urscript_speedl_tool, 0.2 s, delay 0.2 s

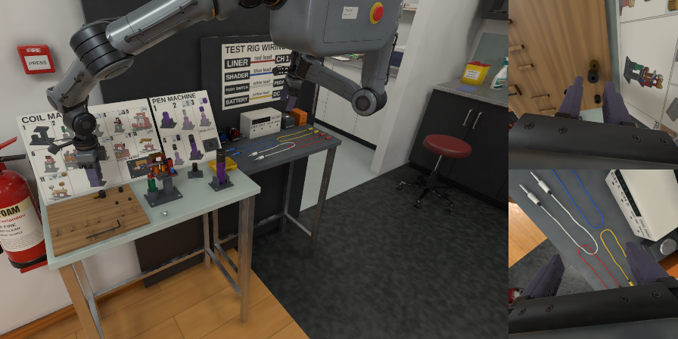R 166 425 1307, -17 98 11, -17 -14 97, 94. L -499 556 824, -1 100 4, -25 -4 97, 32. Base. Camera 1523, 2 51 86, 100 -5 0

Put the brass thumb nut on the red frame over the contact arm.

speedl(in_tool([0.000, 0.000, 0.000, 0.00, 0.00, 0.00]), a=5) # right
rq_move(0) # right
speedl(in_tool([0.008, 0.002, 0.029, 0.00, 0.03, -0.02]), a=5) # left
rq_move(168) # left
set_base([0.000, 0.000, 0.00])
